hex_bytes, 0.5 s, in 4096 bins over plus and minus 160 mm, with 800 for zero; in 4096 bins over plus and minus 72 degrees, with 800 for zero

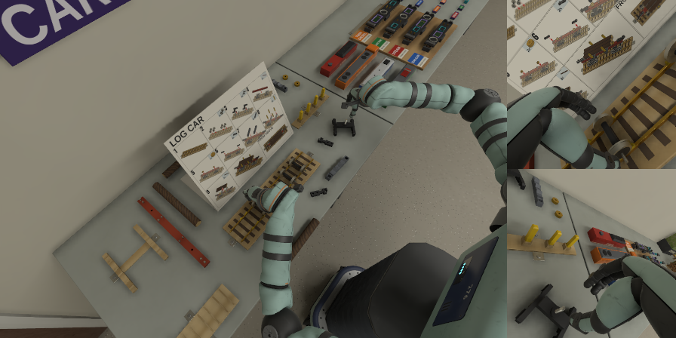R 313 746 658, 0 100 0, 5 0 100, 36, tips 13 15 105, 20 64 106, 5 64 105. L -15 799 328, 4 100 -4, 75 -6 -66, 60, tips 13 -2 105, 20 -75 105, 6 -75 105. Base. Camera 1711, -4 87 49, 100 4 0

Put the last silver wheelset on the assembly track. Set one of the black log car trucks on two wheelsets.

8017F988B800800800A4380082E7FD8057E57F98007CB80140F8E571980080080033C8008118018007E48017F47E5801800800800
